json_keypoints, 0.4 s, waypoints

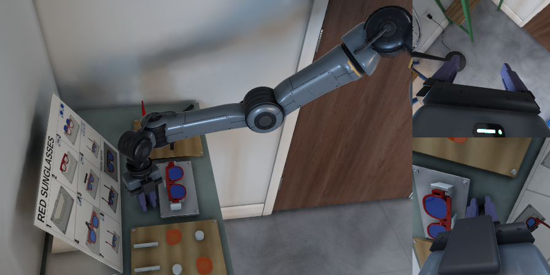R 479 -621 839, 6 17 -98, 93 -36 -1, 19. L 476 46 945, -10 -51 -85, -97 25 -3, 94. Base. Camera 951 -108 1811, -58 -40 -71, -60 80 4
{"right": {"points": [471.2, -641.5, 957.0, 460.2, -613.5, 839.2, 496.8, -627.7, 838.9]}, "left": {"points": [487.9, 107.6, 1047.6, 420.4, 60.3, 943.4, 530.7, 31.7, 947.4]}, "base": [0.0, 0.0, 0.000]}

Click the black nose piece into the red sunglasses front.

{"right": {"points": [471.6, -641.8, 953.1, 460.1, -613.6, 835.3, 496.6, -627.8, 834.9]}, "left": {"points": [487.9, 108.0, 1047.6, 420.4, 60.7, 943.4, 530.7, 32.1, 947.3]}}
